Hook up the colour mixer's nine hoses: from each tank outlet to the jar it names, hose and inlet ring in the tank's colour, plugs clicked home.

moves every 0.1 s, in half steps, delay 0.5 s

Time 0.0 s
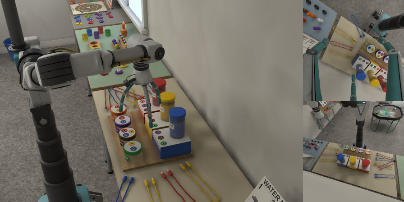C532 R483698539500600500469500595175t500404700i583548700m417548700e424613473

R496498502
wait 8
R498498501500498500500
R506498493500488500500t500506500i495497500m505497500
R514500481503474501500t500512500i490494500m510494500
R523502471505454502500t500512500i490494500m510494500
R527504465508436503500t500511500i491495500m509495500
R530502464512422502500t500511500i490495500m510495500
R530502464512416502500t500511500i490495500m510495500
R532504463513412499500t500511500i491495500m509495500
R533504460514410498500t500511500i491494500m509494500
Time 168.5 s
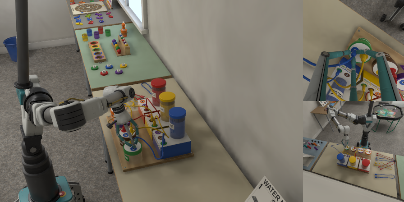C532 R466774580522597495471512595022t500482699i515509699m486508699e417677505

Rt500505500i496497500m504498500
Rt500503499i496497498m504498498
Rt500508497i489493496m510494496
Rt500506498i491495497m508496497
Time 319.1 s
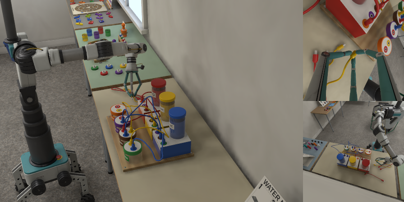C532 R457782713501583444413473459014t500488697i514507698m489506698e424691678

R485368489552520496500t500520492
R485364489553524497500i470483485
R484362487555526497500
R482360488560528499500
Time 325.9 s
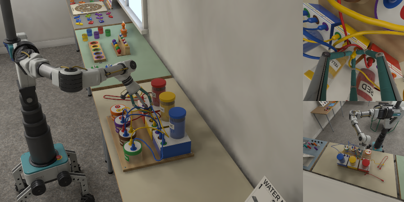C532 R485773650550586491477524594013t500489697i513508699m489507698e401683585

R497520497t500523490i470482485m533483484
R497522497
R498522496
R500500500500500500500
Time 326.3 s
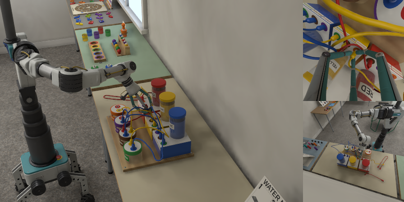C532 R485774650551586491477524594013t500489698i512507698m488506698e401684585

R501498497
hold
hold
hold
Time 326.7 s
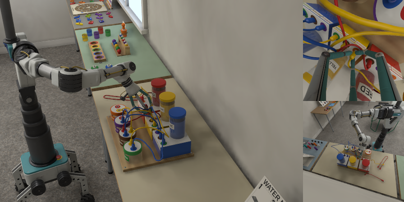C532 R484775650551585491477524594012t500488697i510506697m487504698e401684585

hold
R497490499
R497480499
R497472499
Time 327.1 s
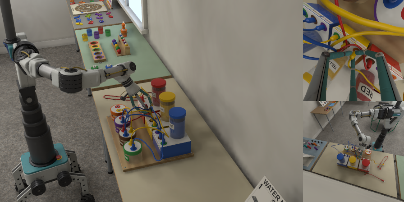C532 R484774650551586491476524594012t500489697i510507697m487505698e401684585

R498468501500500500500t500516495i479487491m524488490
R496476502i480488491m523488490
hold
hold
hold
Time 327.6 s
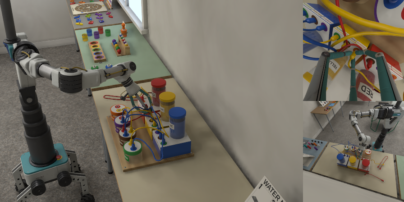C532 R485774649551586491477524594012t500489697i511507697m488505698e400684585

hold
R499498503
R500500504502500504500
R502502506503502507500
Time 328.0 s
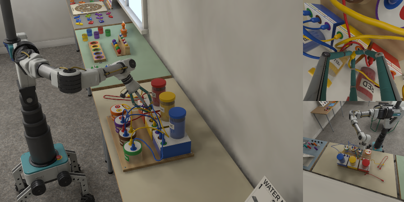C532 R485770649551586491476524594013t500489698i511506698m488506698e400684584

R503502507504500509500
R503504507505500507500
R502506506504500505500
R499510503
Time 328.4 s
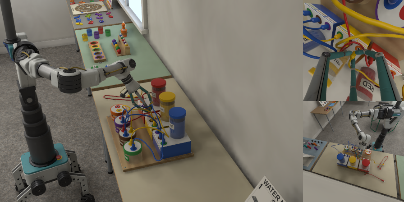C532 R485770649551586491476524594013t500489698i512506698m488506698e400684584

R498510501
R496510502
R496510502
R496510502
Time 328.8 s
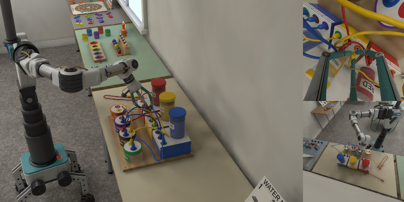C532 R485771650547588493476521595013t500489698i512506698m488506698e401684585

R498512501
R498512501
R497514499t500517493i477488490m525487489
R498514501t500520492i474486488m528485487
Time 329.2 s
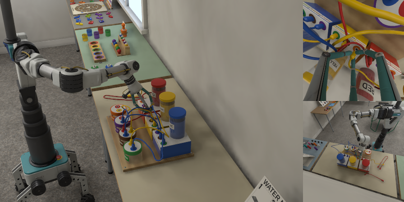C532 R485773651546589494476519595013t500489698i512506698m488506698e401684586

R497516499t500523491i471484486m531483485
R497516499t500524490i470484485m532483484
hold
R498510501
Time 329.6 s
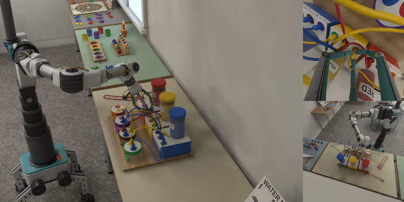C532 R485775650546589494476519595013t500488698i512506698m488506698e402685586

hold
hold
R498502501t500522491i471484486
R498494501500500504500t500515495i480489492m523488491
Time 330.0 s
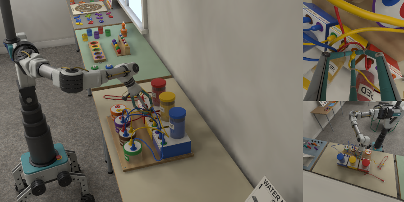C532 R485776650546589494476519595012t500489697i511506697m488505698e402685586

R504484500502502525500t500501500i495498499m507498498
R511474500507502547500t500493502i505503502m496503501e534484540
R517464499509502563500t500491502i506504502m495504501
R518458501511500567500t500494502i504503502m497502501
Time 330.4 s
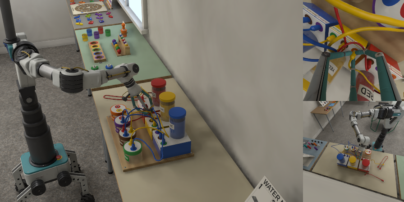C532 R485777650546588494476520595012t500489697i511506697m488506698e402685586

R513464505511498552500t500499501i501501501
R507476506508498534500t500502500i497498500
R502486504504500516500i497498499m500499500
R498494501t500506498i492495497m506495498
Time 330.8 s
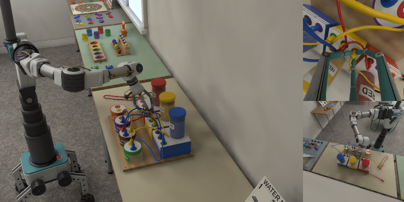C532 R485776650535594494474516595015t500487698i512507698m487507699e404684589

Rt500502500i497499500m501498500
Rt500504500i497498500m503497500
Rt500502501i498499501m502498501
Rt500504500
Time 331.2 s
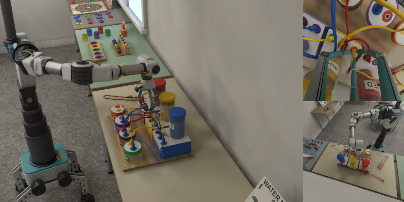C532 R486771651502600499471501596022t500482700i516509700m486509699e412682600

Rt500503499i496498499m503497499
Rt500507498i491495497m508494497
Rt500507498
R496498502m507495497
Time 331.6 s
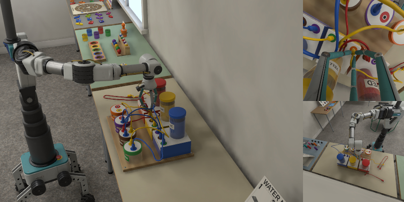C532 R486770651500600500471500596013t500486699i511506699m490507699e413683601

R496502502m507495497
R496508500t500506498
R495518498
R495528493
